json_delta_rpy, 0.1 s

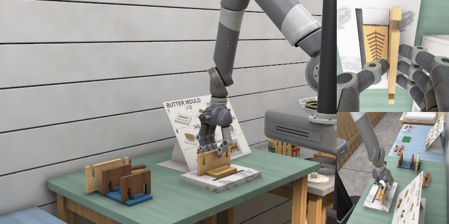R 504 55 105, 7 1 -100, 98 20 7, 12, tips 0 -19 176, 30 17 178, 0 17 178, -30 17 178. Base. Camera -771 1083 533, 83 -53 -17, -54 -84 0

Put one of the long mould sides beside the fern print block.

{"arm": {"grip": 0.11, "index": {"index_x": 0.0, "index_y": 1.7, "index_z": 0.0}}}
